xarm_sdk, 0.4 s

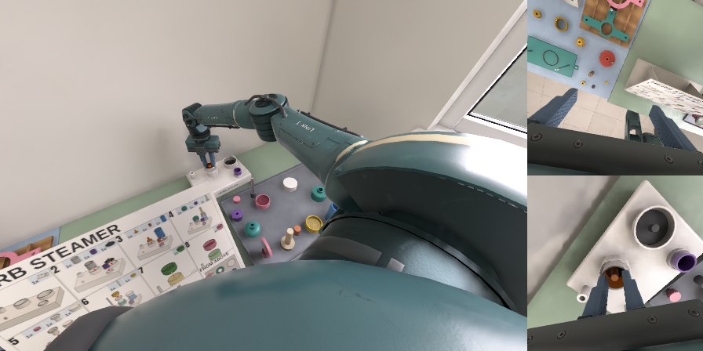R 632 -258 99, 1 0 -100, -70 -71 -1, 22. L 437 367 434, 0 0 -100, 0 -100 0, 110. Base. Head -43 46. Camera 88 -55 576, 51 -48 -72, -68 -73 0
right.set_servo_cartesian([631.7, -257.7, 99.3, -179.6, -0.7, -44.8])
right.set_gripper_position(173)
left.set_servo_cartesian([437.4, 367.0, 434.2, -180.0, 0.0, 0.1])
left.set_gripper_position(850)
base.move(0.0, 0.0, 0.0)
head.move(-42.9, 45.7)

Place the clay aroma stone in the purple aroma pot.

right.set_servo_cartesian([620.5, -258.6, 103.9, -179.7, -0.4, -45.0])
left.set_servo_cartesian([437.8, 367.4, 434.2, -180.0, 0.0, 0.1])
